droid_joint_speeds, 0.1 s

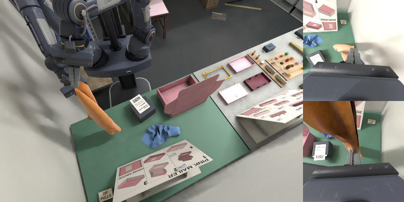R joints -53 10 -50 124 26 13 -52, 474 -151 1087, 62 29 -73, 45 -89 2, 2. L joints -46 32 -2 58 -19 69 43, 518 -100 1316, 47 -32 -82, -8 -94 32, 2. Torso joints 563. Base. Camera 857 116 1754, -45 6 -89, 19 98 -3

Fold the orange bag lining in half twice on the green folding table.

[0.24, 0.01, -0.03, -0.47, -0.31, 1.00, -0.38, 0.97, -0.01, -0.09, -0.13, 0.08, 0.22, 0.16, 0.80, 0.96, 0.000, 0.000, 0.000, 0.00]
